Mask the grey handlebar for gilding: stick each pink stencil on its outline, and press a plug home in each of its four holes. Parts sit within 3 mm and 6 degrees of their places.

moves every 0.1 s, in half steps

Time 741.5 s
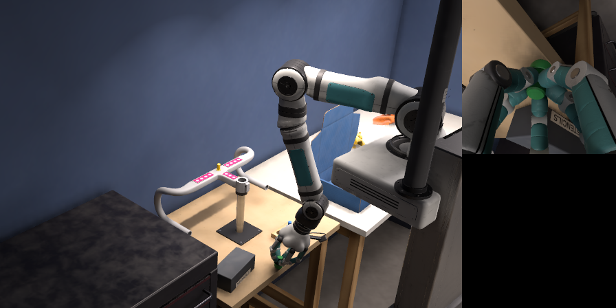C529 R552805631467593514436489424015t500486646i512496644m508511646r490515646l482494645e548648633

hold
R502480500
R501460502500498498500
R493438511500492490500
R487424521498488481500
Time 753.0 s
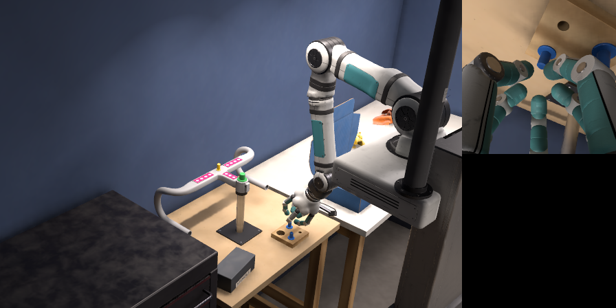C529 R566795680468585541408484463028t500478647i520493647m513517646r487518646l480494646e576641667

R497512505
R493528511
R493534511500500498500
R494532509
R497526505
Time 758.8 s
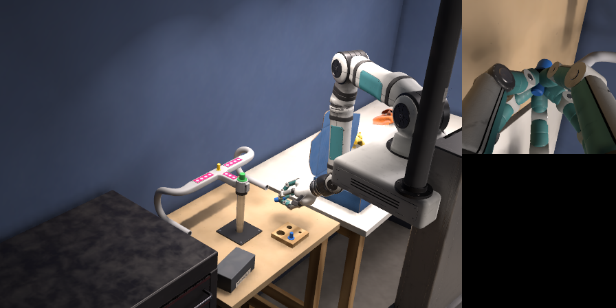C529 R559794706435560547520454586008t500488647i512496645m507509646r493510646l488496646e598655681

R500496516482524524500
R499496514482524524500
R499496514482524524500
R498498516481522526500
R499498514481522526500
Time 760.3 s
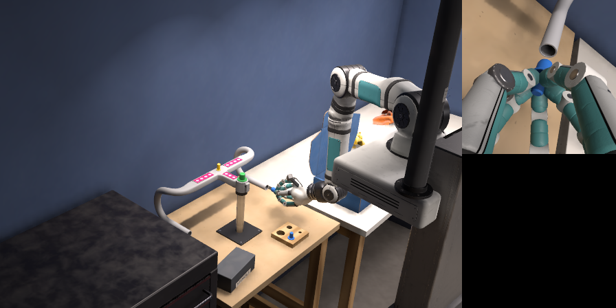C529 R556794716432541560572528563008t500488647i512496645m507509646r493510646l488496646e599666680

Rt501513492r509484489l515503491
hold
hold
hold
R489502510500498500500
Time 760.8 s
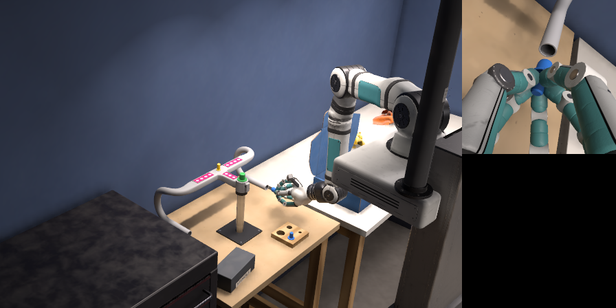C529 R556794716432541560573528563008t500488647i512496645m507509646r493510646l488495646e599666680

R481506520500496500500
R479504520500496500500
R484502515
R487498513
R489498510
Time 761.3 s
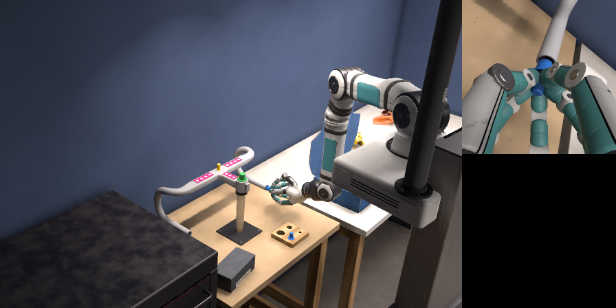C529 R552795721430541559571528564008t500488647i512496645m507509646r493510646l488495646e597668679

R490498508
R490498508
R491498510
hold
R494498507
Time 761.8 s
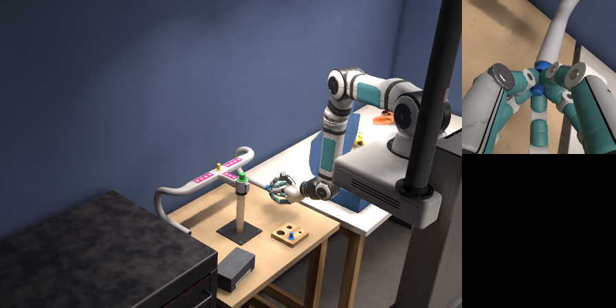C529 R550795722430541559571528565008t500488647i512496645m507509646r493510646l487495646e596668679

hold
hold
R494500507
R489500512
R484502515
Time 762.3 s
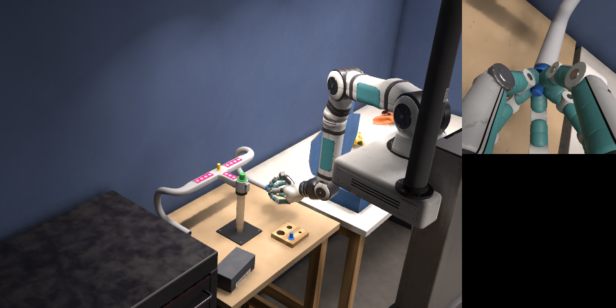C529 R549795722430541559571528565008t500488647i512496644m507509645r493510646l487495646e596668679

R481502518
R478504522t500514492i486504492m490487490r512485488l517506489
R475504525
hold
hold
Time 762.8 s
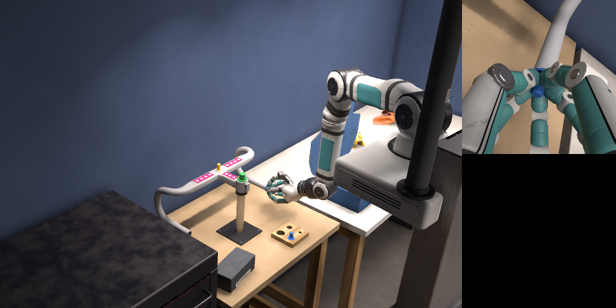C529 R548795723430541559571528564008t500488646i512496644m507509645r494510646l488496645e595668678

R489502512
R494502507
R500500500
R505498495
R505498495
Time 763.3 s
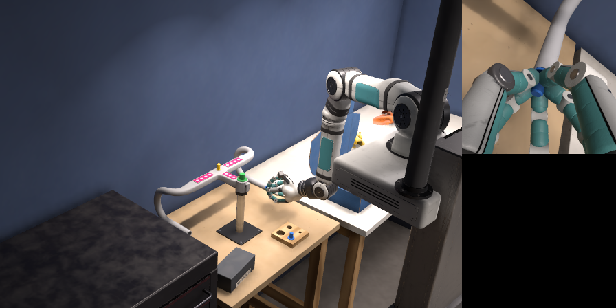C529 R548795723430541559571528565008t500488646i512496645m507509645r494510646l488496645e595668678

hold
hold
R500498498500498500500t500507496i492502496m495493495r506492495l509503495
R500498500t500500499i500500501m500499500r500499500l501500500
R500498500500500500500t500499500i501500500m500501500r500501500l499500500
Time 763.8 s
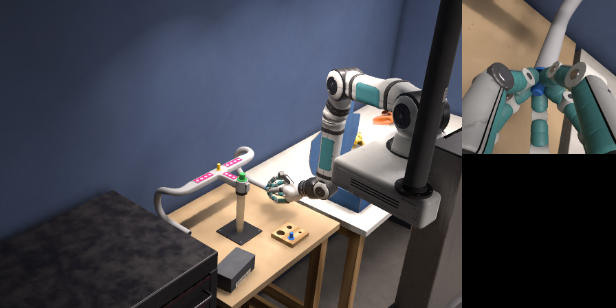C529 R548795723430541558571528565010t500486647i513496646m508510646r493511647l487495646e596668679

Rm500501500
R502498499t500500499i501500499m500501499r500500499l499500499
R507498496t500499499m501501499r499500499
R513496489t500495500i505498500m503504500r497504499l496499499
R518494484t500491500i508497501m505506500r494507499l492498500
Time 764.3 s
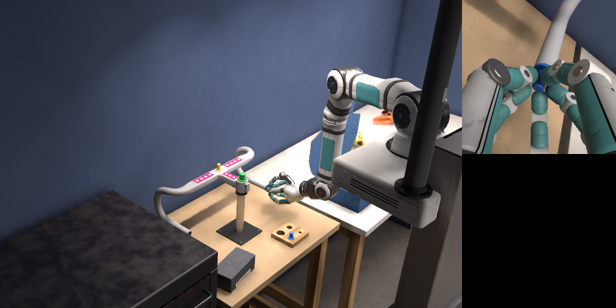C529 R550795722430541559571528565017t500483646i516495645m509513645r491513646l484494645e596667679

R521494482t500493500m504506501r495506500l493498501
R521494480t500497500l496499501
R519494482i501499501r499501501
R516496485i499500501
R511496490
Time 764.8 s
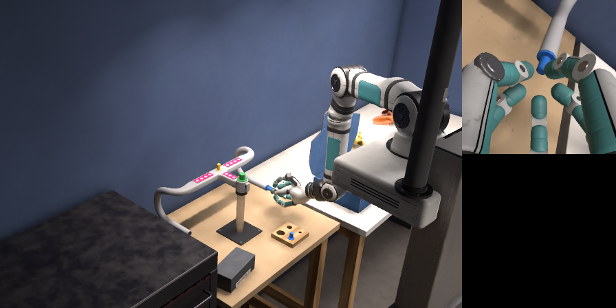C529 R554794718430541559571528565028t500478646i521493647m513517646r487518647l479493646e599666680

R505498495i499500500
hold
hold
R503498488504496491500
R505498479507490481500
R505496470510486474500
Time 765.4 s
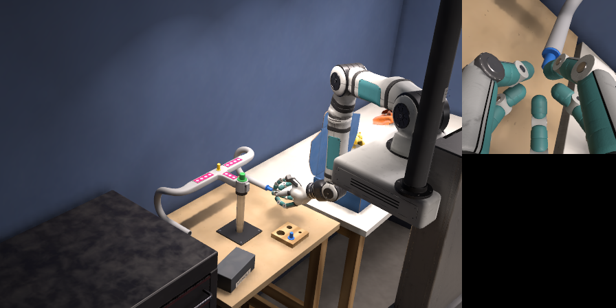C529 R555794716431543558570524567028t500478646i520493646m513517646r487518647l479493646e598664680

R504494466511484470500
R505496464512482468500
R504496466513482470500
R506496466513480470500
R507498465511480470500
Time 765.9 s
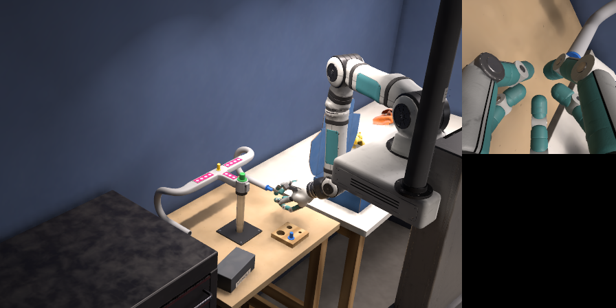C529 R556793706436557552560494580028t500478646i520493646m513517646r487518647l479493646e594656679

R504496466513480470500
R505496464513480470500
R504496466513480472500
R504498466511478472500
R506496466511478472500
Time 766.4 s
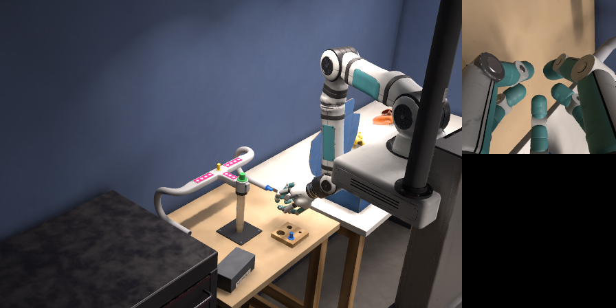C529 R558793697443567548538470587028t500478646i520493646m513517646r487518647l479493646e589650676

R506496466513478472500
R506496466513476472500
R504496468511476472500
R506496466511476472500
R506496466510476474500
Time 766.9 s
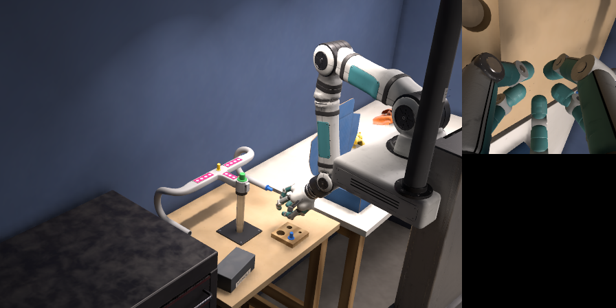C529 R559793688452576544508453588028t500478646i520493646m513517646r487518647l479493646e582644672

R506498468510476474500
R506498468512476474500
R504496468512476474500
R506496468510476474500
R505496470510474474500
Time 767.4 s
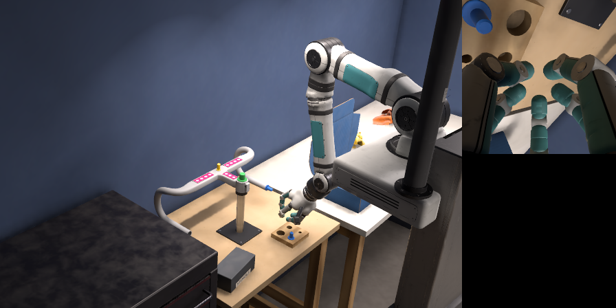C529 R560792679461582543476446581028t500478646i520493646m513517646r487518647l479493646e574641665

R505498470510474474500
R505498470510474474500
R507498471510474474500
R507498473509476473500
R506500475508476475500
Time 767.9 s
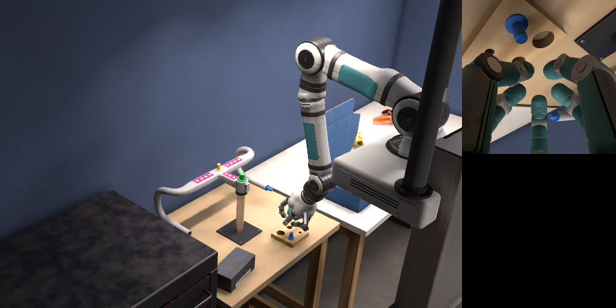C529 R562792672471585543447448567028t500478646i520493646m513517646r487518647l479493646e566638657

R506500477510474476500
R506500477510474474500
R504500476510474474500
R505502479509474473500
R504502483509476473500
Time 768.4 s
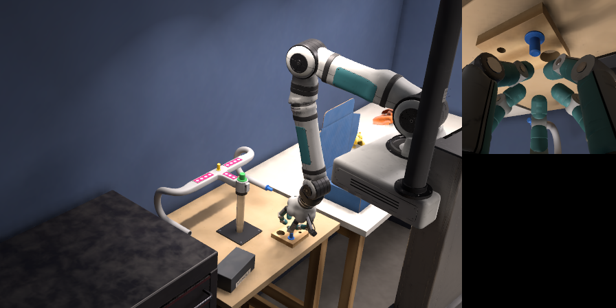C529 R563793665482587545420461545028t500478646i520493646m513517646r487518647l479493646e559638648

R504504484510476474500
R503506486509476471500
R504506491509478471500
R503506495508482475500
R502506499507486481500
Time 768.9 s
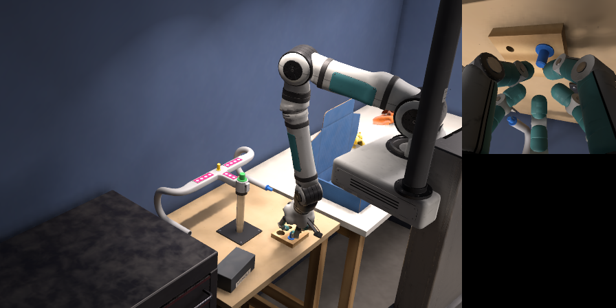C529 R564795663494586550405480524028t500478646i520493646m513517646r487518647l479493646e553640639

R500502500
R502500500501498496500
hold
hold
R502512507
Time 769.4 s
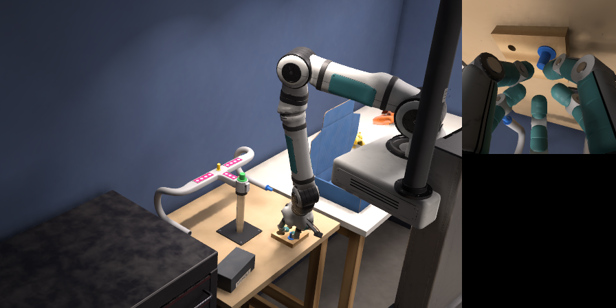C529 R564795663497586551403485520028t500478646i520493646m513517646r487518647l479493646e552641638

R501526513
R503532515500500502500
R501532513
R502526507
R503520503
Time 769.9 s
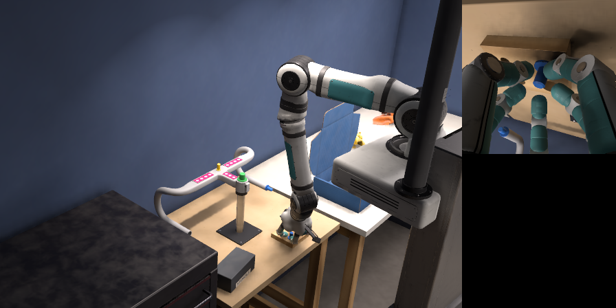C529 R563803666496586551403484520028t500478646i520493646m513517646r487518647l479493646e553649641

R502510500
Ri503500501
Ri505499502
Rt500501500i503500502m500499500r501498500l501500500
Rt500505500i500501502m498497500r503496500l504501500
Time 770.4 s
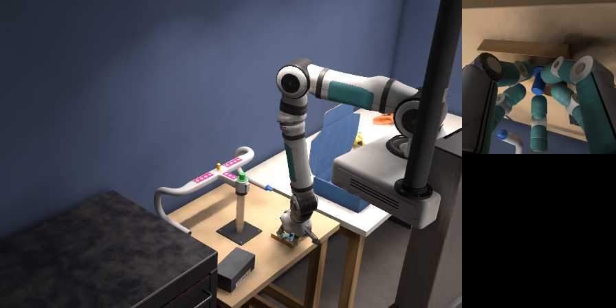C529 R563805666496586551403484520027t500478646i517494644m513517646r487518647l479493646e553650641

Rr503496500
Rt500505500i499501502m497497500r503495500l504502500
Rt500505500i498500502m497497500r503495500l504502500
Rt500505500i498500501m497496500r503495499l504502500
Rt500505500i499500501r504495499l505501500
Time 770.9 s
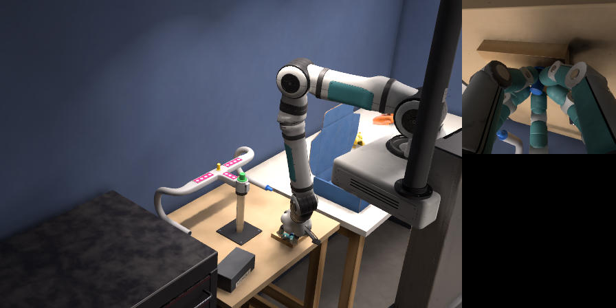C529 R563805666496586551403484520014t500486647i513496646m509513647r491512647l484495647e553650641

Rt500500499i502499501m497496500r501499499l503501500
Rt500499499m497496500l500500499
Rm497496500
Rt500503499i498500499m498498498r503496498l505501498
Rt500508496i491503495m494492493r507490493l512504494
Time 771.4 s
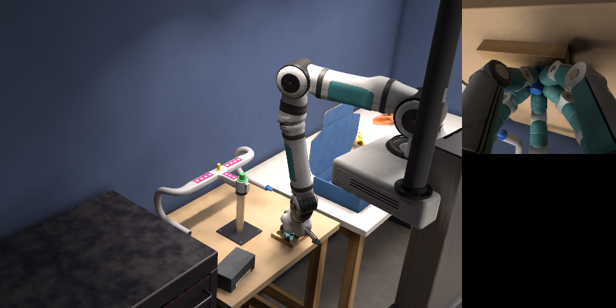C529 R563805666496586551403484520011t500485647i513496646m507510647r491512647l485495647e553650641

Rt500513493i485505491m491487489r511485489l518506490
Rt500513493i483505490m490485489r512484489l519506489
Rm490486489r511485489l517506489
Ri483505489
Ri484505490
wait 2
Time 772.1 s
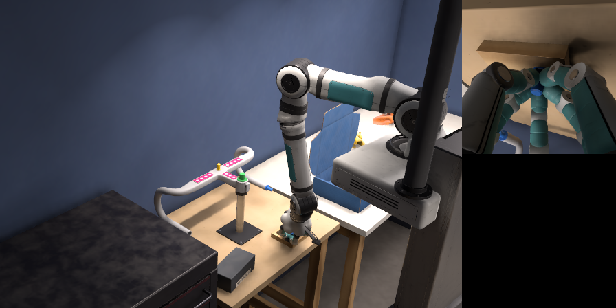C529 R563805666496586551403484520008t500488646i513496646m506509646r493510646l487496646e553650642

R502482500
R502464500501502502500
R500466500498512510500
R498476500494522517500i483506489m490487490
R492482498491526520500
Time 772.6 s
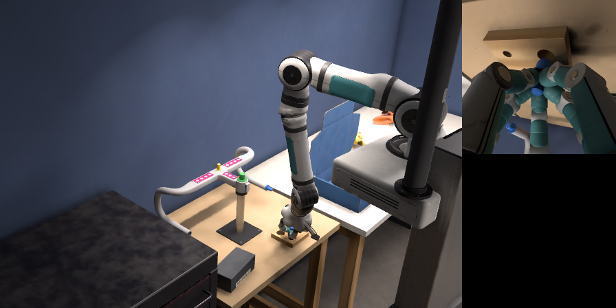C529 R563799666495587549407478529008t500487646i512496645m507509646r493510646l488496646e554644642

R486482497490528522500
R481480495492530523500
R475482492492528523500
R467482490492526525500
R462482489491526527500
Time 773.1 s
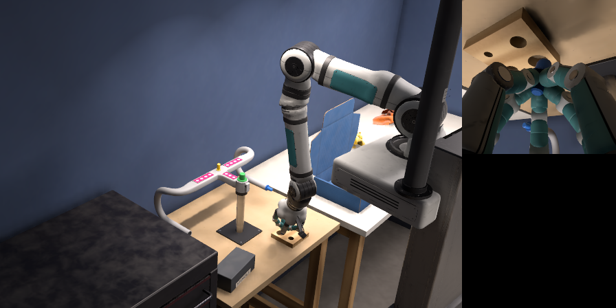C529 R556794664488589545424463553008t500488646i512496645m507509646r493510646l488496646e554637641

R456482487491526527500
R452482484491526527500
R447484483491526527500
R443486480491526527500
R443486480491526527500
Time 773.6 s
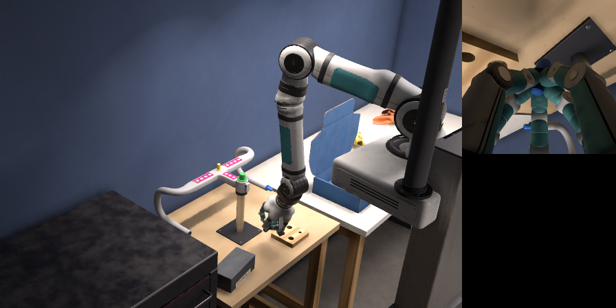C529 R541790659477588542450453573008t500487646i512496645m507509646r493510646l488496646e552633635

R444488478491524529500t501512493i483506489m491487491r511486489l516506490
R440490477491524529500
R440492475491524529500
R442494476491524529500
R444494476489524528500
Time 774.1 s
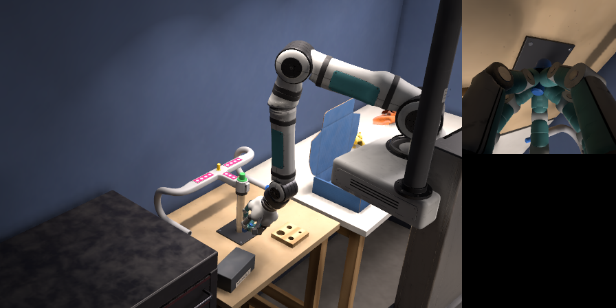C529 R524788653465584542482450585008t500488646i512497645m507509646r494510646l488496646e548634627

R446496475489524528500t501512492m491487490
R446496475489522528500t501512492
R450498476489522528500t501512492i483507488
R452500476489524528500t501512493m491488491
R456502477489524528500t501512493
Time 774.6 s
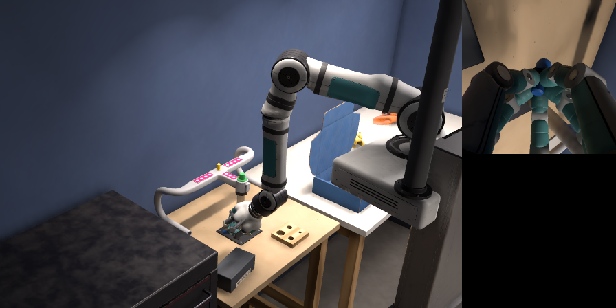C529 R509788646453578542513459590008t500488645i512497645m507509646r494510646l488496646e545637618

R458502478489522528500t501512493m492488491
R462504478489522528500t502512493m491487490
R464506479487522528500t502512493
R467506482487522530500t502512493
R471506485489522530500t502512493
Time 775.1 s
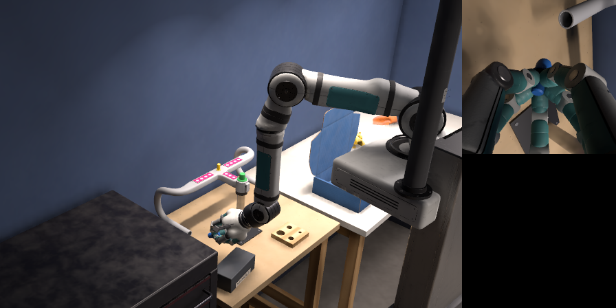C529 R498789641443569545541477588008t500488646i512497645m507509646r494510646l488496646e542644611

R475506484489522528500t502512493
R475506486489522528500t502512493i482507488
R478508489489522530500t502512493m491488491
R482508491491520531500t502512493
R483506492491520531500t502512493
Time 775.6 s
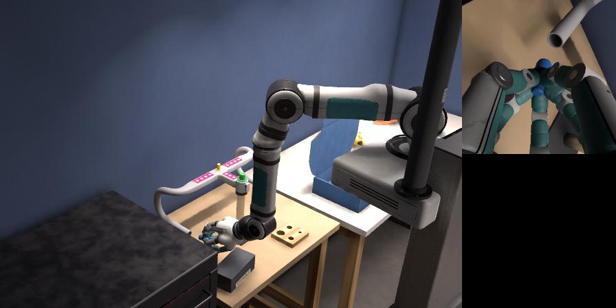C529 R491791638436557551562500578008t500488646i512497645m507509646r494510646l488496646e541654605

R487508495491520531500t502512493l515505491
R488508497491520531500t502512493
R490506500492520531500t502512493
R493504502493516527500t502512493
R498504501495512519500t502512493
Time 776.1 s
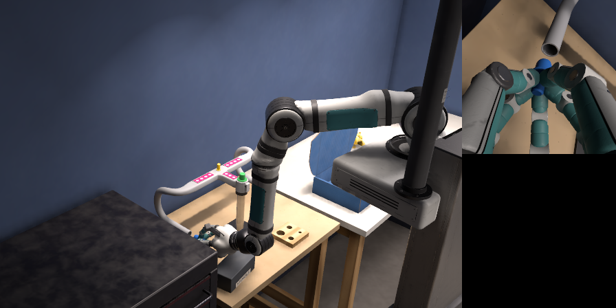C529 R487793637432544559572524565008t500488646i512497645m507509646r494510646l488496646e541665600

R500502500497506512500t502512493i482507487
Rt502512493m490488490
Rt502512493
Rt502512493m490488491
Rt502512493m491488491
Rt502512493
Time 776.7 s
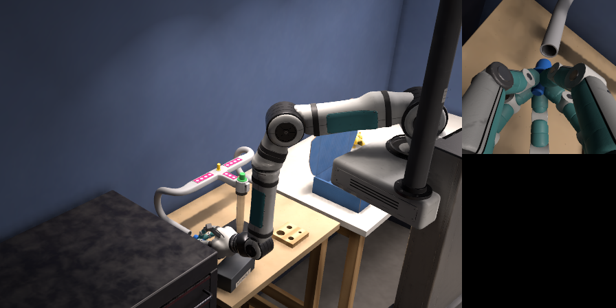C529 R486794637431541560572529563008t500488646i512497645m507509646r494510646l488496646e542667599

R497498505500502500500t502512493
R486502515502504500500t502512493
R483502521t502512493m490488491
R483500519500502500500t503512493i481507487
R486498515t503512493
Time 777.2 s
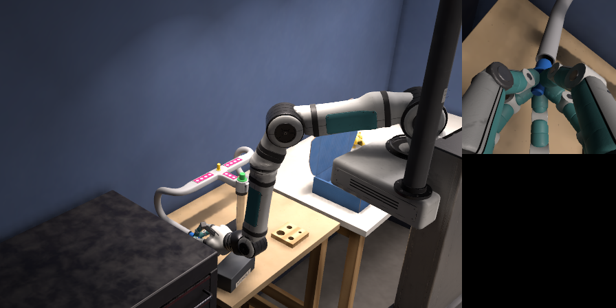C529 R482795641433541562574528561008t500488646i512497645m507509646r494510646l488496646e542668602

R491498512t503512493
R493498511t503512493
R492498508t503512493
R492498506t503512493i482507487m491488491
Rt503512493
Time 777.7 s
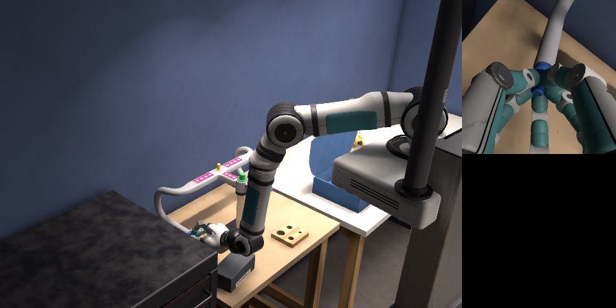C529 R480795643433541562574528561008t500488646i512497645m507509646r493510646l488497646e542669603

Rt503512493
R500496502t503512493
Rt503512493
R497498505t503512493
R494500509t503512493
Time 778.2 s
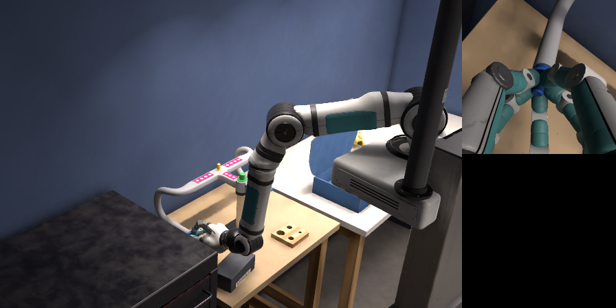C529 R480795644433541562574528561008t500488646i512497645m507509646r493511646l487497646e542669604

R489500512t503512493i483507488m491489492
R484500515t502511493
R481502518t502511494m492489493
R478502522i485503491m490485489r511484489l517504490
R483502519
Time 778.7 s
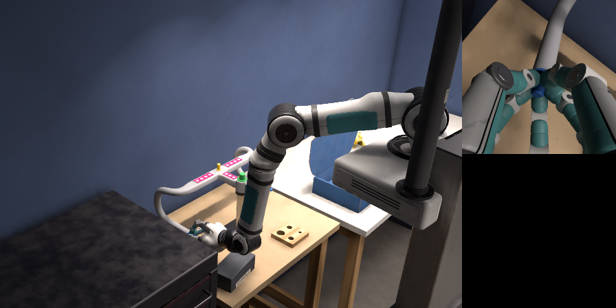C529 R478795645433541562574528562008t500488645i512498645m506509646r493510646l488497646e542670605

hold
hold
R489502512
R495500505
R502498500
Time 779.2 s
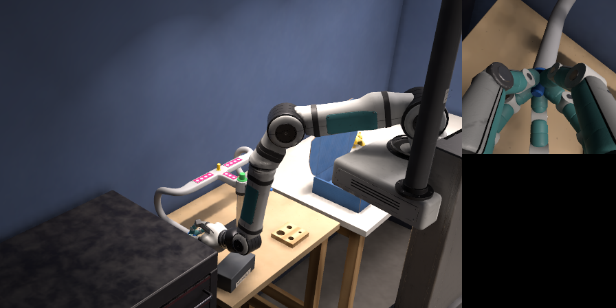C529 R479795645433541562574528561008t500488646i512497645m506509646r493510646l488496646e542670605

R507498498
R507498498
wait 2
R502498500t500506497i492503496m495493495r505492495l509503495
R501498502t500501500i500501500m500499500r500499500l501500500
Rt500499500i501500500m500501500r500501500l499500500
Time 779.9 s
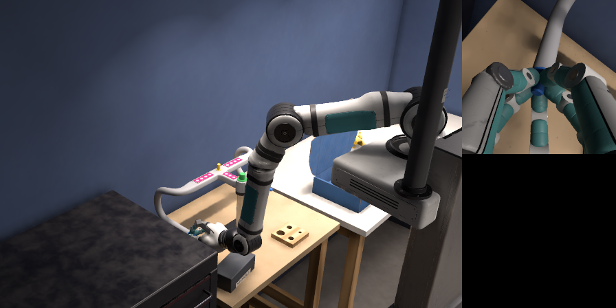C529 R479795645433540562574528561009t500487646i513497646m507510646r493510647l487496646e542670604

hold
R504498499t500499499i500500499m500500499r500500499l499500499
R507496496i501499499m501501499r499501499
R513496491t500495499i505498499m503504499r497504499l495498499
R518494486t500492500i508497500m505507500r494508499l492497500
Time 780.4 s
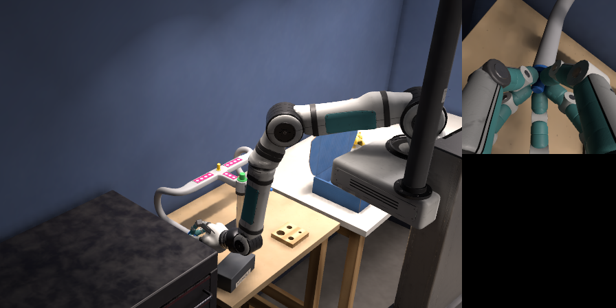C529 R479795644433541562574528561013t500485646i514496645m508511646r492512647l485495646e542669604

R523492481t500494500i506498501r495506500l494498500
R523492481t500497501m503504501r497503501l497499501
R521494482
R518494486i500499501
hold
